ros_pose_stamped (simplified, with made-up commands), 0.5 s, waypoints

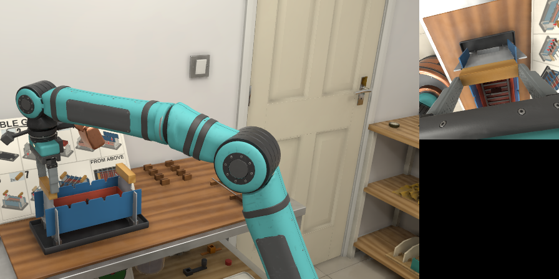R 689 477 182, 0 -4 -100, 100 8 0, 93. Camera -498 699 742, 81 -48 -35, -50 -87 6
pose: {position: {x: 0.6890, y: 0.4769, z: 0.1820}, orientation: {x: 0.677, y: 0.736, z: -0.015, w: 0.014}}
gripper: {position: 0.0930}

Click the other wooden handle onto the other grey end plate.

pose: {position: {x: 0.6885, y: 0.4771, z: 0.1674}, orientation: {x: 0.676, y: 0.736, z: -0.015, w: 0.014}}
gripper: {position: 0.0839}
